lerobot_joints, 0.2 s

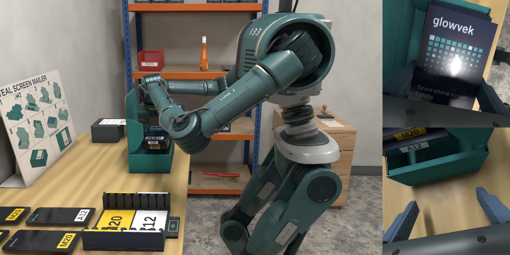R joints 24 44 -27 92 81 -84 -70, 443 -229 823, -1 56 -83, 100 1 0, 90. L joints 52 10 -63 92 58 -90 -21, 423 -63 872, -1 -30 -95, -100 0 1, 83. Torso joints 407. Base. Camera 275 1017 1252, 3 -95 -30, -100 -3 0
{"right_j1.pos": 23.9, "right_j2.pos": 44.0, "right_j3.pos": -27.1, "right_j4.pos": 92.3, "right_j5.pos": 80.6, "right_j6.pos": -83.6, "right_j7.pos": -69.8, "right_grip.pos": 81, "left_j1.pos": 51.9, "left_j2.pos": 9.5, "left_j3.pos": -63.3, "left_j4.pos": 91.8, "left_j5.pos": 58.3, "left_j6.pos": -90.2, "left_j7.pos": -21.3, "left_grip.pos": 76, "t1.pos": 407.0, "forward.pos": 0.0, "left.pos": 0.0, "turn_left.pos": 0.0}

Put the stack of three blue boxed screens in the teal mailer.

{"right_j1.pos": 23.8, "right_j2.pos": 44.0, "right_j3.pos": -27.1, "right_j4.pos": 92.4, "right_j5.pos": 80.6, "right_j6.pos": -83.6, "right_j7.pos": -69.7, "right_grip.pos": 81, "left_j1.pos": 52.0, "left_j2.pos": 9.5, "left_j3.pos": -63.2, "left_j4.pos": 91.7, "left_j5.pos": 58.5, "left_j6.pos": -90.4, "left_j7.pos": -21.4, "left_grip.pos": 67, "t1.pos": 407.1, "forward.pos": -0.1, "left.pos": -0.2, "turn_left.pos": 0.0}
